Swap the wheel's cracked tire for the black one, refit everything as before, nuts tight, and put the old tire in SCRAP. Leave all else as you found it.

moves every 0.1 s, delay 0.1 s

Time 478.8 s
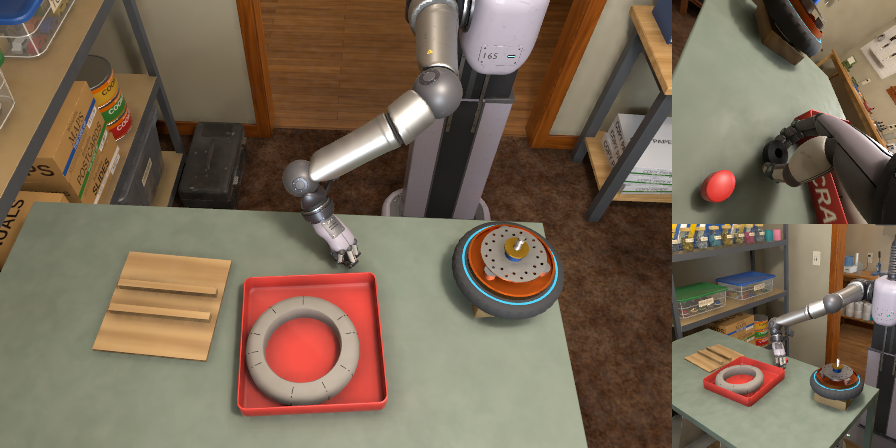C554 R501741404500600500572500430028t513519604i520559605m505559605r492534554e544666443

Rr500500498
Rt500512497i500493499m500491498r500500498
Ri500494499r500500498
Rt500513497r500500498
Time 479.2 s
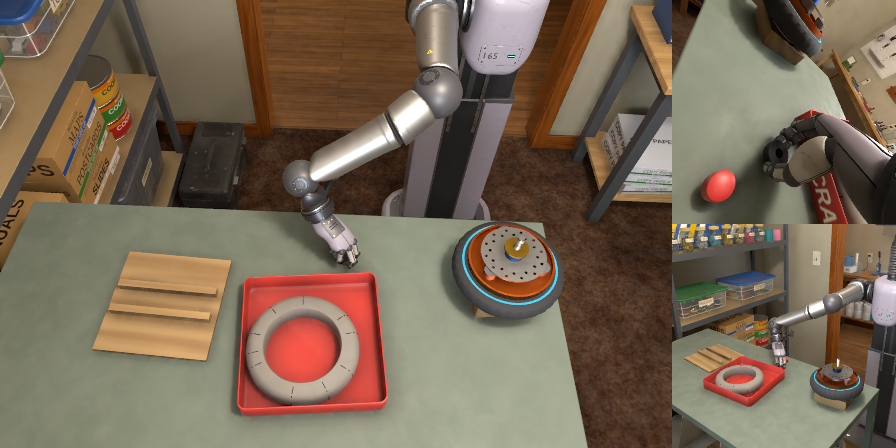C554 R501741404500600500572500430027t513519604i520559605m505559606r492534551e544666443

Rr500501498
hold
hold
R500499501m500492498r500501499
Re482474502
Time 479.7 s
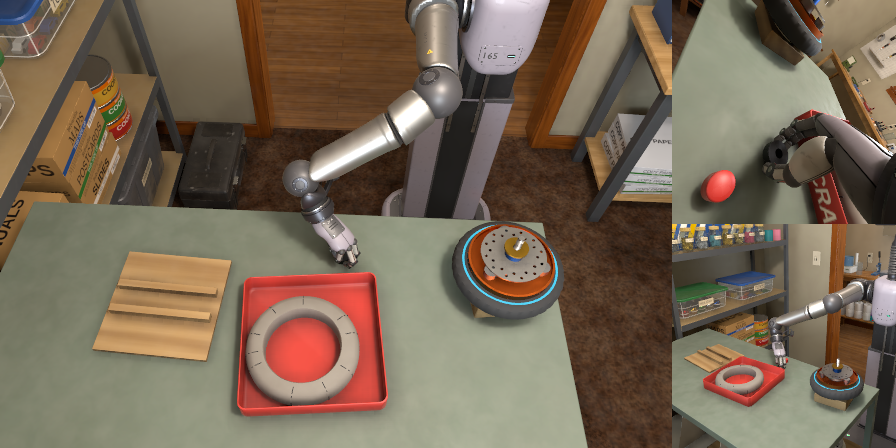C554 R501741404500600500572500430027t513519604i520559605m505559606r492535549e544666443

Re472460505
R501499501m500492497r500501499e464452509
Re463457513
Re461463516
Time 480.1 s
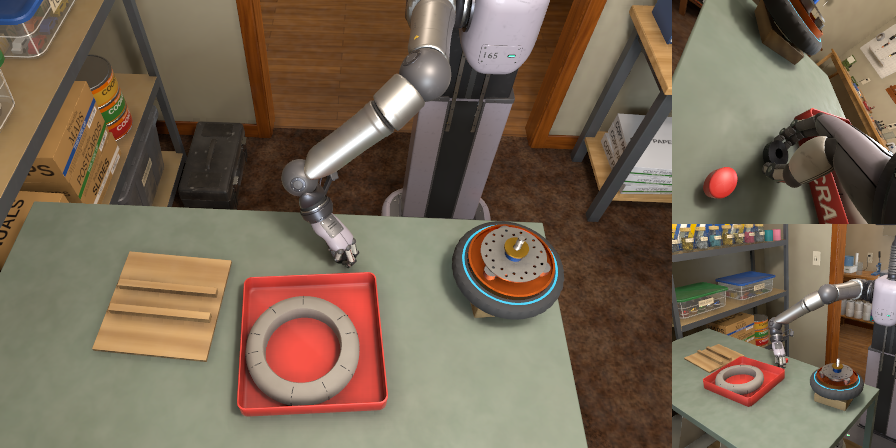C554 R501741404500600500571500430027t512519604i520558605m505559606r492536547e538657444

Re458469519
Re457474522
Re456479525
Re456485526
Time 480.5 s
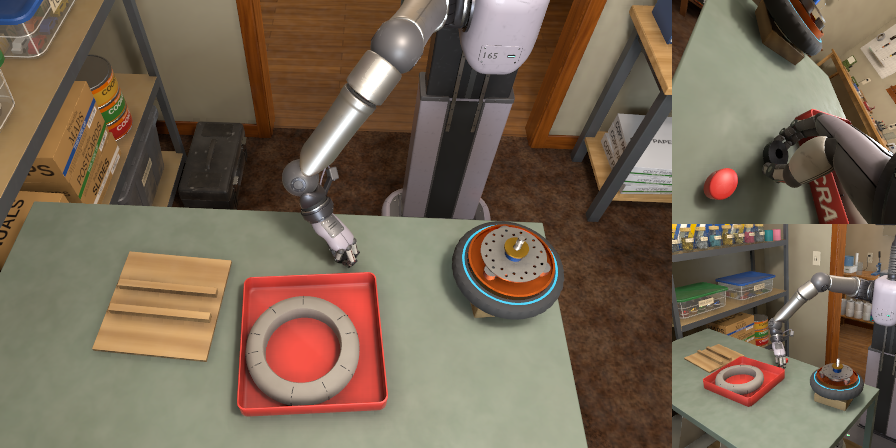C554 R501741404500600500571500430027t512519604i520558605m505558605r492536547e525646449

Re458490527
R503494500500503500500e462490528
R507483498500511500500e475480526
R515471496499520500500
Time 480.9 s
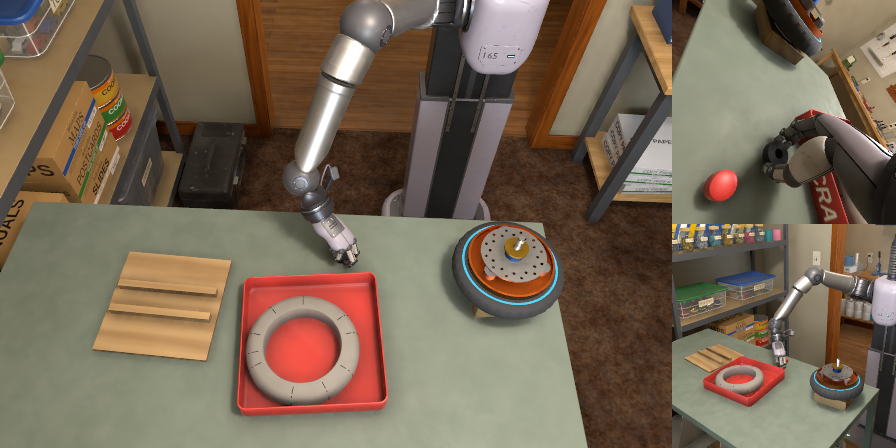C554 R501741404500600500570500429027t512519604i520558605m505559605r492536547e511642458

R526460494499530500500
R536457494499535500500t501515496
R539460494500536500500t501517495i499493498m500492497
R539465494500534500500t502519495m500491497
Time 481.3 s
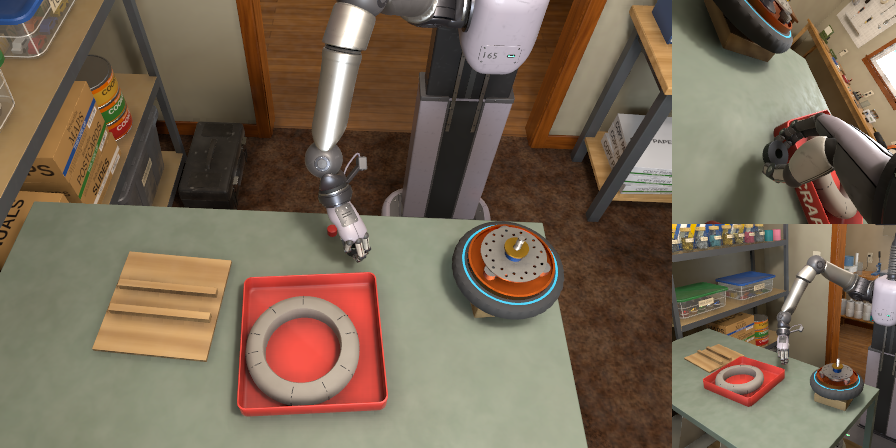C554 R509730402500600499545499411027t512519604i520558605m505559605r492536547e510630465

R538471494501532500500t502520495i498492498m500490497
R544470494502535500500
R551465492501540500500
R551464491500541500500
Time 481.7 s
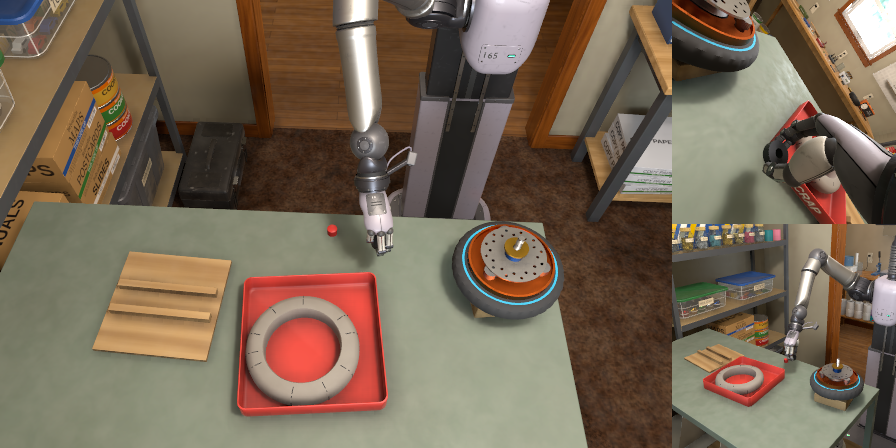C554 R522721400500600500509500400027t513519604i519559605m506559606r492536547e507623473

R542470492499534501500e516493491
R532479494499525501500
R524486496500518500500
R520488496500515500500
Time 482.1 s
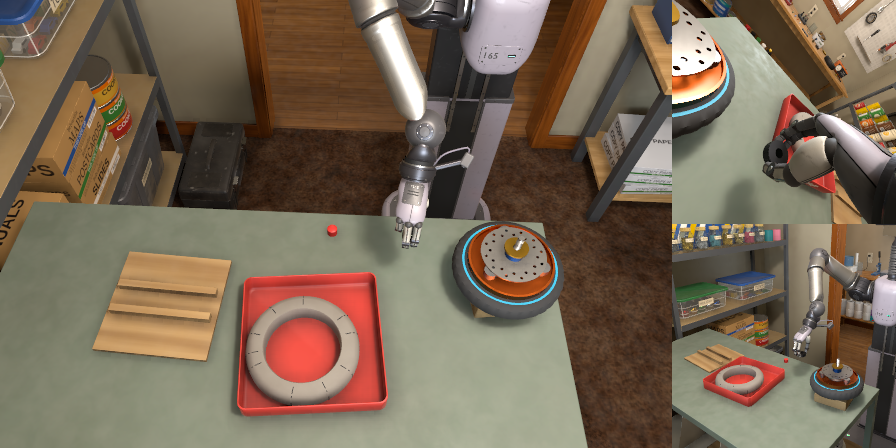C554 R535711397500600500474500404027t513519604i519559605m506559606r492536547e509623472

R519489496500515500500
R520489496500515500500
R521489497500514500500
R523488496500516500500
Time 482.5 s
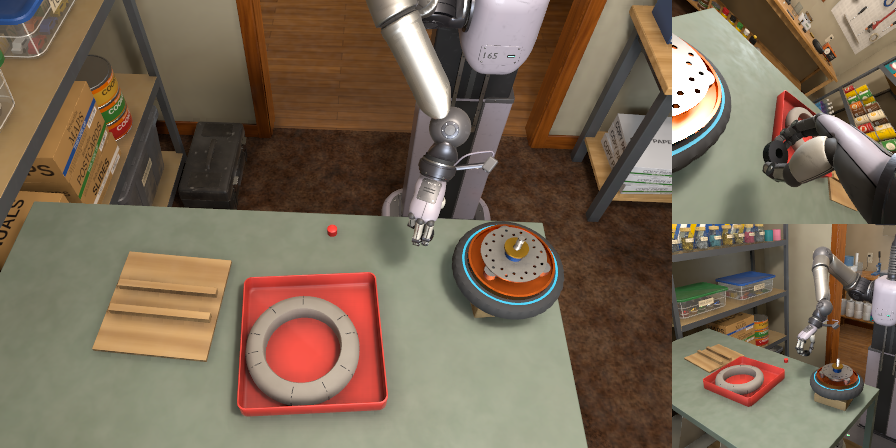C554 R541708396500600500458500409027t513519604i519559605m506559606r492536547e516620469

R528485495499520500500
R534483493499525500500
R538481493500527500500
R545479491500532500500
